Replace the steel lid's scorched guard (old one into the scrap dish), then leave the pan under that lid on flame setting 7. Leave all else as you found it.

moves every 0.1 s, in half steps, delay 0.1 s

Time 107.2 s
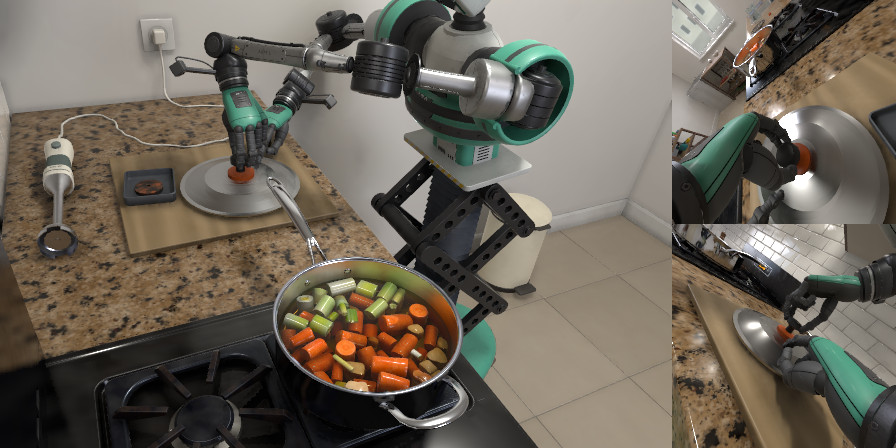C534 R465647526480589458462454420000t533578595i529609621m505540564r490537559l478537554e504604647 L456631495500600500453500588031t515477624i524430625m506430625r490460563l479460557e522577487

L500498500500588500500r500500497l501499498e519492406
L498498499500600500500t502469489i498517495r500500497l500499498
L500498500500604500500t503466487i497519494m500517493l500500498
L502498501502606501500t503463486i497520494m500519493r500499497l500500498
L502498501502606501500t503462485m500519492l500499498
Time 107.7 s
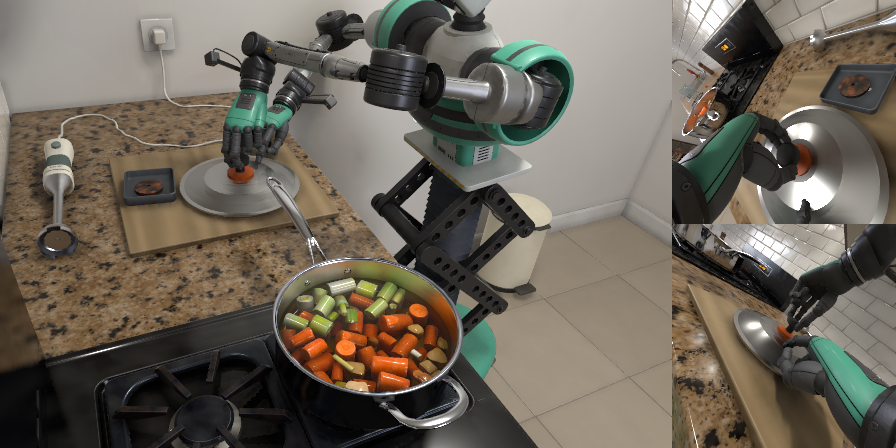C534 R465647526480589458461454420000t533578595i529610621m505540564r490537559l478537554e504604647 L456631495500600500531500595031t515477624i524430625m505431625r490460559l479460554e528574464

L502498501500604500500t503464486m500519493
L502498501500604500500t502465487i498519494m500518493r499499499l500499499
L503500503501606498500t502467488m500517493l500499499
Ri499495502 L503500503501606498500t501469489i498518495m501516494r499499499e550520440
L502498501503602500500t501470490i498517495m501515494r500498499
